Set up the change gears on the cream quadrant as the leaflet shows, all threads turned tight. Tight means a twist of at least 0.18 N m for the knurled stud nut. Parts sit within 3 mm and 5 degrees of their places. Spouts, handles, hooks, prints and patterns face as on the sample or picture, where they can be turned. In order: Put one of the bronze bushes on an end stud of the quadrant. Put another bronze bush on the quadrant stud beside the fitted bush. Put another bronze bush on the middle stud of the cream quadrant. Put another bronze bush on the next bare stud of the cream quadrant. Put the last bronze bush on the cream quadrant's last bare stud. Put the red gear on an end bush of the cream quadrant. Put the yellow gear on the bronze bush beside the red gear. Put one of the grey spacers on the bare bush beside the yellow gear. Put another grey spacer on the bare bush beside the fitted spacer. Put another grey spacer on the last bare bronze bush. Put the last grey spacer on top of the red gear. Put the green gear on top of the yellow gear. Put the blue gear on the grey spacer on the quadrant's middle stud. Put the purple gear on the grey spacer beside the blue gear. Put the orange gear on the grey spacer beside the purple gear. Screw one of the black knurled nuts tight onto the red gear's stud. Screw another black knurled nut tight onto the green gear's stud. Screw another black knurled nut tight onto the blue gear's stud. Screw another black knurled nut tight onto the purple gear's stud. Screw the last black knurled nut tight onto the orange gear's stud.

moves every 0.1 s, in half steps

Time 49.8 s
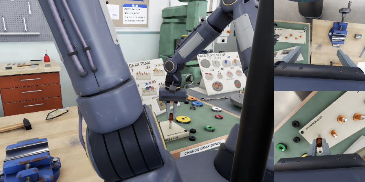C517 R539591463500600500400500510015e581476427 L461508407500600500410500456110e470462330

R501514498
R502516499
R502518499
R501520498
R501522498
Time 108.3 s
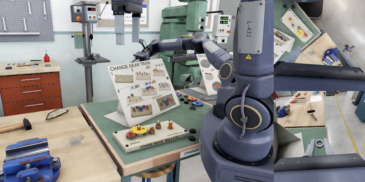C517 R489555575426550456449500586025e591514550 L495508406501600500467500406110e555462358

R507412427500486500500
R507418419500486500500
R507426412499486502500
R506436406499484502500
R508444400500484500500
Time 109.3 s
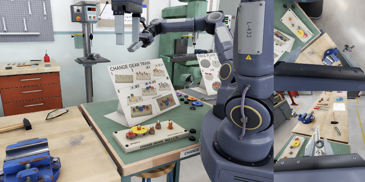C517 R493525525440550438428500569025e603489537 L495508406501600500467500406110e555463358

R529528394500484500500
R533538401500484500500e516492494
R535550406500486500500e516500503
R538558411500486500500e511504505
R542564419500486500500e506510508
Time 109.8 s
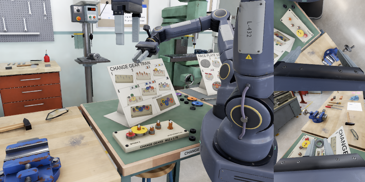C517 R501536499449550430419500559025e607487535 L495508406501600500467500406110e555462358

R544570421500486500500
R546572426500486500500
R549574431500486500500
R554576434500484500500
R558576438500484500500
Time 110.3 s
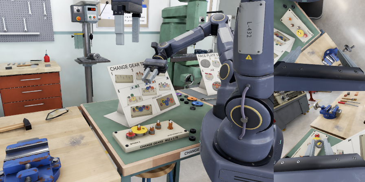C517 R513555480458550424412500548025e607492540 L495508406501600500467500406110e555462358

R561574441500486500500e495540526
R564572445500486500500e495542526
R569574449502486501500e495544526
R570574453502486499500e491544524
R566576459501486498500
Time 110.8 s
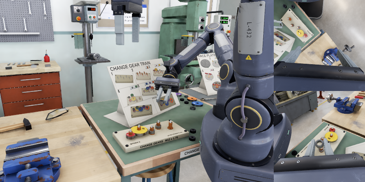C517 R530575466468550419407500537025e606504547 L495508406501600500467500406110e555463358

R557572469500486500500
R539560480500486500500
R524544488502486499500
R509524496502490499500
hold
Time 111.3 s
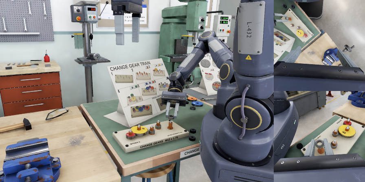C517 R539589461478550416403500526025e600514551 L495508406501600500467500406110e555463358

hold
hold
hold
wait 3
R500508500
R498514499
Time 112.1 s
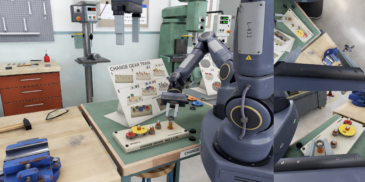C517 R538591462478550416403500525025e600514551 L495508406501600500467500406110e555463358

R498518499
R501516498
R502514499
R502514499
R501518498
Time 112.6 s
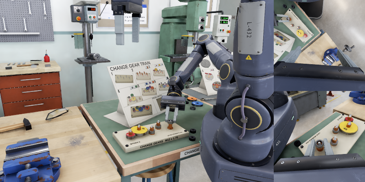C517 R538595462478550416403500526025e598518552 L495508406501600500467500406110e555463358

R501524498
R502524499
R502520499
R502512499
hold
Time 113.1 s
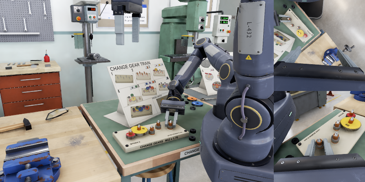C517 R538600462478550416403500525025e597523553 L495508406501600500467500406110e555463358

hold
R500500500500500500510
R500500500500500500509
hold
hold
R502496499
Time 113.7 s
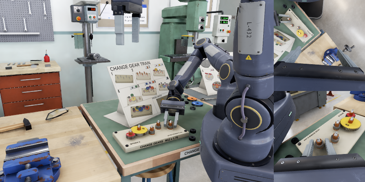C517 R538600462478550416403500525034e597523553 L495508406501600500467500406110e555463358

R502482499
R502464501
R503444503
R508428509e536442483
R513426518e553440482
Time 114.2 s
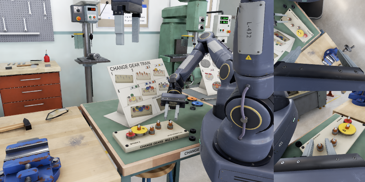C517 R539590463478550416403500525034e601513550 L495508406501600500467500406110e555463358

R519434528
R515452527
R511468518
R506482508
hold
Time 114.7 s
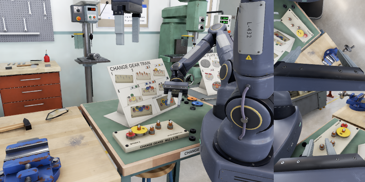C517 R542578468478550416403500525034e611503546 L495508406501600500467500406110e555463358

hold
hold
hold
B497500500
B494500500
B492500500
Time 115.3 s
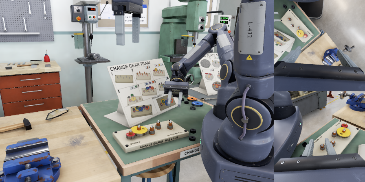C517 R543578468478550416403500525034e613503546 L496508406501600500467500406110e556463357

B491500500
B492500500
B494500500
B496499500
hold
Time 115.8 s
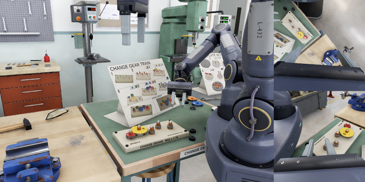C517 R546578467478550416403500525034e615503545 L499508404501600500467500405110e559463356

B501500500
B507500499
B512500500
hold
hold
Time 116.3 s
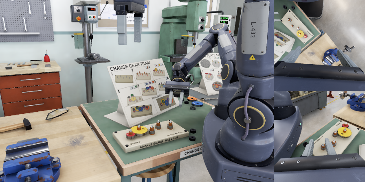C517 R543578468478550416403500525034e613503546 L496508406501600500467500406110e556463357

hold
hold
hold
hold
hold
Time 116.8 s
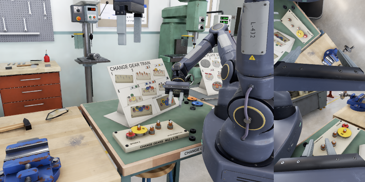C517 R543578468478550416403500525034e613503546 L496508406501600500467500405110e556463357

hold
hold
hold
hold
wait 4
B494501497
